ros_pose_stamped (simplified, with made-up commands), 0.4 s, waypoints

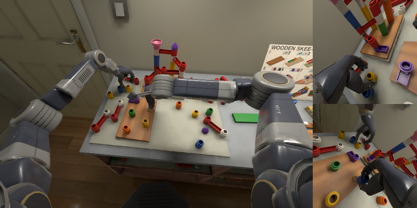R 507 4 915, -1 -1 -100, 97 26 -1, 23, tips 16 28 124, 24 66 125, 6 67 125, -10 43 56, -22 42 51. L 680 141 894, 0 0 -100, -70 71 0, 42, tips 15 -18 125, 24 -75 125, 6 -76 125, -10 -40 66, -21 -39 59. Base. Camera 111 -3 1407, 62 -3 -78, -5 -100 0
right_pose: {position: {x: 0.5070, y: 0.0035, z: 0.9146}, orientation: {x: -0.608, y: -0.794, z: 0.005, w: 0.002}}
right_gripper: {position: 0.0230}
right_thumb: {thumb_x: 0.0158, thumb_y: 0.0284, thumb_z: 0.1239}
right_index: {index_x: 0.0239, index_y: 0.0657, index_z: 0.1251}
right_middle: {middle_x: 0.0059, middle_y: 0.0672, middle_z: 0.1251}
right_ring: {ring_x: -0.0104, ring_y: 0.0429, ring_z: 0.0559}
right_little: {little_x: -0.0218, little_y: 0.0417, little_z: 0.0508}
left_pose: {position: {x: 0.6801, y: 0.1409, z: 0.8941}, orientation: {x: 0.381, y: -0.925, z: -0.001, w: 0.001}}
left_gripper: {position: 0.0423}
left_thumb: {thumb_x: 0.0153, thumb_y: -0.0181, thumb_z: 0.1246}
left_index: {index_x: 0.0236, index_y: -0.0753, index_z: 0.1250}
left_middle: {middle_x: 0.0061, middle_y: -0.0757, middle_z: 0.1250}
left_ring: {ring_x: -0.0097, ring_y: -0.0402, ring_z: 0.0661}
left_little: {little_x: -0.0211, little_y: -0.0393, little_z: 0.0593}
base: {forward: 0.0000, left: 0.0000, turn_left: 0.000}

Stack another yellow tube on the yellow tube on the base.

right_pose: {position: {x: 0.5129, y: 0.0152, z: 0.9083}, orientation: {x: -0.611, y: -0.791, z: 0.001, w: 0.000}}
right_gripper: {position: 0.0093}
right_thumb: {thumb_x: 0.0168, thumb_y: 0.0474, thumb_z: 0.1178}
right_index: {index_x: 0.0219, index_y: 0.0567, index_z: 0.1221}
right_middle: {middle_x: 0.0059, middle_y: 0.0562, middle_z: 0.1211}
right_ring: {ring_x: -0.0098, ring_y: 0.0424, ring_z: 0.0555}
right_little: {little_x: -0.0211, little_y: 0.0409, little_z: 0.0517}
left_pose: {position: {x: 0.6801, y: 0.1403, z: 0.8949}, orientation: {x: 0.381, y: -0.925, z: 0.000, w: 0.001}}
left_gripper: {position: 0.0416}
left_thumb: {thumb_x: 0.0154, thumb_y: -0.0182, thumb_z: 0.1246}
left_index: {index_x: 0.0236, index_y: -0.0751, index_z: 0.1250}
left_middle: {middle_x: 0.0060, middle_y: -0.0757, middle_z: 0.1250}
left_ring: {ring_x: -0.0098, ring_y: -0.0394, ring_z: 0.0655}
left_little: {little_x: -0.0208, little_y: -0.0393, little_z: 0.0590}
base: {forward: -0.0003, left: -0.0002, turn_left: 0.000}
